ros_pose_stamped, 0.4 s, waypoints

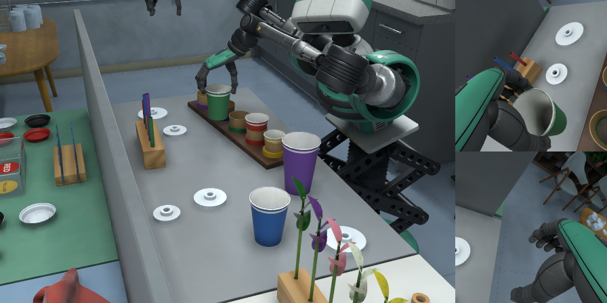R 580 -397 1112, 0 0 -100, 94 -35 0, 76, tips 15 1 125, 21 92 126, 4 92 125, -12 92 122, -27 93 108. L 510 -29 959, 1 1 -100, -87 50 -1, 71, tips 15 -2 124, 21 -89 125, 4 -89 125, -12 -84 121, -28 -85 109. Base. Camera 922 1284 1495, -28 -83 -48, -95 32 0
right_pose: {position: {x: 0.5801, y: -0.3965, z: 1.1117}, orientation: {x: -0.821, y: -0.570, z: 0.003, w: 0.000}}
right_gripper: {position: 0.0757}
right_thumb: {thumb_x: 0.0154, thumb_y: 0.0014, thumb_z: 0.1248}
right_index: {index_x: 0.0212, index_y: 0.0925, index_z: 0.1258}
right_middle: {middle_x: 0.0041, middle_y: 0.0918, middle_z: 0.1254}
right_ring: {ring_x: -0.0124, ring_y: 0.0925, ring_z: 0.1219}
right_little: {little_x: -0.0271, little_y: 0.0927, little_z: 0.1079}
left_pose: {position: {x: 0.5097, y: -0.0293, z: 0.9588}, orientation: {x: -0.500, y: 0.866, z: 0.000, w: 0.007}}
left_gripper: {position: 0.0712}
left_thumb: {thumb_x: 0.0150, thumb_y: -0.0024, thumb_z: 0.1240}
left_index: {index_x: 0.0209, index_y: -0.0886, index_z: 0.1252}
left_middle: {middle_x: 0.0041, middle_y: -0.0885, middle_z: 0.1254}
left_ring: {ring_x: -0.0123, ring_y: -0.0844, ring_z: 0.1214}
left_little: {little_x: -0.0276, little_y: -0.0853, little_z: 0.1088}
base: {forward: 0.0000, left: 0.0000, turn_left: 0.000}

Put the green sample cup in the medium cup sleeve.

right_pose: {position: {x: 0.5799, y: -0.3965, z: 1.1123}, orientation: {x: -0.821, y: -0.570, z: 0.002, w: 0.000}}
right_gripper: {position: 0.0758}
right_thumb: {thumb_x: 0.0154, thumb_y: 0.0012, thumb_z: 0.1249}
right_index: {index_x: 0.0211, index_y: 0.0927, index_z: 0.1258}
right_middle: {middle_x: 0.0041, middle_y: 0.0920, middle_z: 0.1255}
right_ring: {ring_x: -0.0123, ring_y: 0.0919, ring_z: 0.1219}
right_little: {little_x: -0.0274, little_y: 0.0936, little_z: 0.1077}
left_pose: {position: {x: 0.4299, y: -0.0667, z: 0.9549}, orientation: {x: -0.499, y: 0.866, z: 0.002, w: 0.005}}
left_gripper: {position: 0.0691}
left_thumb: {thumb_x: 0.0153, thumb_y: -0.0043, thumb_z: 0.1242}
left_index: {index_x: 0.0205, index_y: -0.0877, index_z: 0.1253}
left_middle: {middle_x: 0.0041, middle_y: -0.0884, middle_z: 0.1246}
left_ring: {ring_x: -0.0123, ring_y: -0.0840, ring_z: 0.1213}
left_little: {little_x: -0.0276, little_y: -0.0858, little_z: 0.1091}
